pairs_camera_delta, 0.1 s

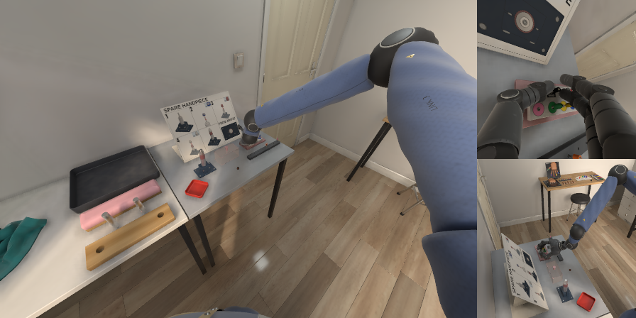R 64 -142 993, 4 -14 99, 72 -68 -13, 9, tips 0 -16 175, 15 15 178, -15 16 178. Base. Camera 598, 0 -75 -66

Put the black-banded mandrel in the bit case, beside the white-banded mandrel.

position x=-1 y=+1 z=-1 rotation rx=-0.1 ry=+0.0 rz=+0.0 grip=+8 thumb thumb_x=+0 thumb_y=-8 thumb_z=+2 index index_x=+0 index_y=+1 index_z=+0 middle middle_x=+0 middle_y=+0 middle_z=+0 | base forward=+0 left=+0 turn_left=+0.0
